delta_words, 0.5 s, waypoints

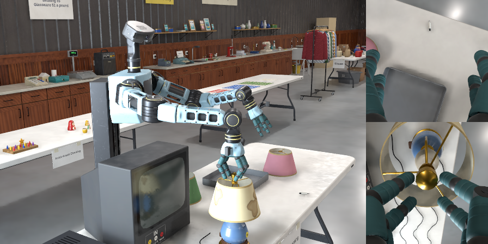R 175 552 1527, 0 100 1, 84 1 -54, 30, tips 19 -23 131, 19 23 131, -19 22 131, -19 -22 131. L 415 527 2131, 51 85 -15, -28 0 -96, 112, tips 19 66 131, 19 -66 131, -19 -66 131, -19 66 131. Base. Camera 857, 0 22 98, 100 2 0

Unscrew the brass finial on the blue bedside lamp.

R left 8 up 1 away 21 cw 73 tipleft 1 open 3t500498500i500502500m500502501r500498501 L right 0i500500500m500500500r500500500 B500500500
